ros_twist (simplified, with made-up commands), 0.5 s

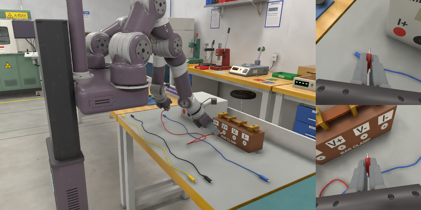R 506 -118 80, 64 -23 -74, -34 -94 0, 11. L 491 310 77, 56 47 -69, 40 -88 -27, 12. Base. Camera -217 -887 526, 45 84 -30, 88 -47 0

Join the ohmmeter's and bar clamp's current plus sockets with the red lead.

right_twist: {linear: {x: 0.027, y: 0.181, z: -0.038}, angular: {x: 0.00, y: -0.01, z: 0.54}}
right_gripper: {position: 0.000}
left_twist: {linear: {x: 0.083, y: -0.032, z: -0.037}, angular: {x: 0.12, y: 0.11, z: -0.66}}
left_gripper: {position: 0.000}
cmd_vel: {linear: {x: 0.000, y: 0.000}, angular: {z: 0.000}}
